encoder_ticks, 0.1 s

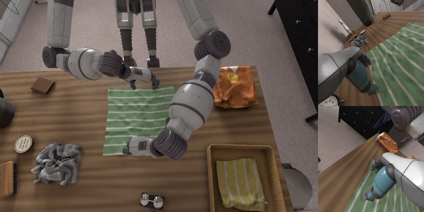R joints 65 24 -55 116 65 -83 -28, 511 97 839, 1 -4 -100, -14 99 -4, 84, tips 21 6 154, 29 110 155, 5 110 155. L joints 87 28 -58 64 95 -76 -65, 842 114 839, -2 -4 -100, -1 100 -4, 84, tips 21 -6 154, 30 -110 155, 6 -110 154. Torso joints 444. Base. Camera 989 235 1641, -41 -6 -91, -2 100 -6
2791,2319,1426,3369,2792,1099,1734,84,21,6,154,29,110,155,5,110,155,3043,2372,1393,2777,3131,1182,1308,84,21,-6,154,30,-110,155,6,-110,154,444,0,0,2048

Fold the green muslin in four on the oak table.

2760,2355,1449,3394,2780,1128,1753,84,21,7,154,30,109,155,5,109,155,3045,2356,1381,2779,3108,1193,1332,84,21,-5,153,30,-110,155,6,-110,154,444,0,0,2048
